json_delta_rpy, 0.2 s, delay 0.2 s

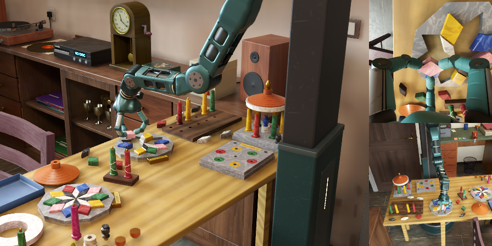R 557 -31 887, -1 0 -100, -92 39 1, 35, tips 0 -26 136, 23 13 136, -22 13 136. Base. Camera -544 1320 1615, 50 -78 -37, -84 -54 0

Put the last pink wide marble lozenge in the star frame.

{"arm": {"grip": 0.14}}
